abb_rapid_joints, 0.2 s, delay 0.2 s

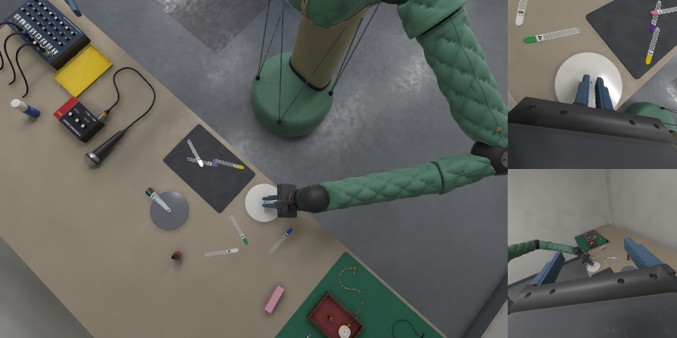R joints 44 42 -18 123 -75 54 -19, 675 -128 538, 23 97 -7, 97 -23 -3, 110. L joints 17 73 -39 114 -103 36 -16, 677 411 37, 48 -47 -74, -70 -72 1, 12. Torso joints 728. Camera 773 435 1071, -14 -13 -98, -72 69 1
T_ROB_R: MoveAbsJ [43.6,42.2,-18.3,123.3,-75.2,53.6,-18.6], vmax, fine, tool0;
T_ROB_R: g_MoveTo 110.0;
T_ROB_L: MoveAbsJ [17.1,73.1,-39.2,113.6,-102.5,36.4,-16.3], vmax, fine, tool0;
T_ROB_L: g_MoveTo 12.1;
Set_torso [728.4];

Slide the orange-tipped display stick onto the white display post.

T_ROB_L: MoveAbsJ [16.7,72.6,-39.4,113.0,-102.9,35.9,-16.7], vmax, fine, tool0;
T_ROB_L: g_MoveTo 0.1;
